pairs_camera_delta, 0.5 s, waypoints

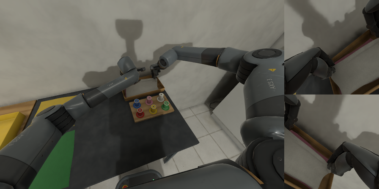R 89 -131 757, 0 67 74, -31 -71 64, 0, tips 18 38 122, 24 50 123, 6 43 122, -14 43 56. L -94 -88 714, -1 67 74, 31 71 -64, 0, tips 18 -45 121, 24 -57 125, 6 -53 123, -14 -43 57. Base. Head -12 48. Camera 553, 0 -67 -74

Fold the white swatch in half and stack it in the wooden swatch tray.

R: position x=-1 y=-1 z=+2 rotation rx=+0.2 ry=-0.1 rz=+0.1 thumb thumb_x=+3 thumb_y=+26 thumb_z=-13 index index_x=-1 index_y=-12 index_z=-6 middle middle_x=+0 middle_y=-10 middle_z=-7 ring ring_x=+0 ring_y=+0 ring_z=+0 | L: position x=-1 y=-1 z=+3 rotation rx=+0.2 ry=+0.0 rz=+0.0 thumb thumb_x=+3 thumb_y=-24 thumb_z=-12 index index_x=-2 index_y=+19 index_z=-8 middle middle_x=+0 middle_y=+11 middle_z=-7 ring ring_x=+0 ring_y=+0 ring_z=+0 | base forward=+0 left=+0 turn_left=+0.0 | head pan=+0.1 tilt=+0.0
